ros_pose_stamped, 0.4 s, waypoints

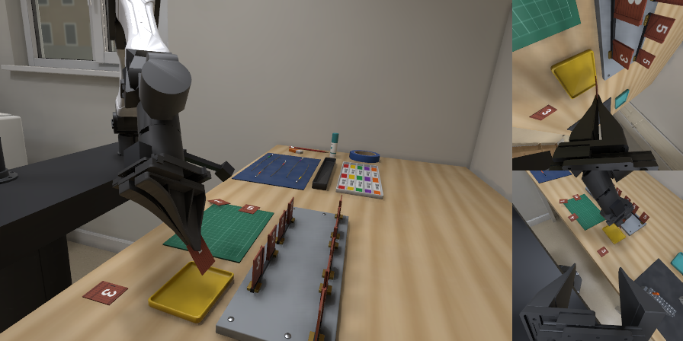R 224 -217 200, 52 48 -71, 71 -70 5, 75. L 447 -110 72, 40 -57 -72, 84 -8 53, 0. Camera 604 -447 278, -23 93 -28, 97 25 6
right_pose: {position: {x: 0.2237, y: -0.2174, z: 0.2001}, orientation: {x: -0.849, y: -0.365, z: -0.362, w: 0.125}}
right_gripper: {position: 0.0750}
left_pose: {position: {x: 0.4467, y: -0.1102, z: 0.0717}, orientation: {x: 0.735, y: 0.565, z: -0.015, w: 0.374}}
left_gripper: {position: 0.0005}

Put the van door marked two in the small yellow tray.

left_pose: {position: {x: 0.4480, y: -0.1187, z: 0.0620}, orientation: {x: 0.731, y: 0.564, z: -0.001, w: 0.385}}
left_gripper: {position: 0.0000}
